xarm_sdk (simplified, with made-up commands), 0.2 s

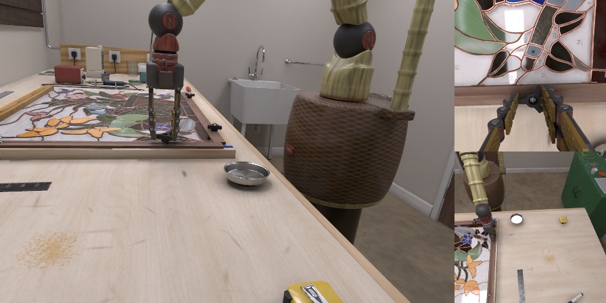R 644 118 969, 0 0 -100, -100 -2 0, 40. Camera 701 966 1209, -26 -91 -32, -97 24 9
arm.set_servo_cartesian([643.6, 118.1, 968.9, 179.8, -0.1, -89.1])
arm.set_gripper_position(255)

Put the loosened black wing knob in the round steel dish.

arm.set_servo_cartesian([642.8, 121.5, 970.0, 180.0, 0.4, -60.1])
arm.set_gripper_position(198)
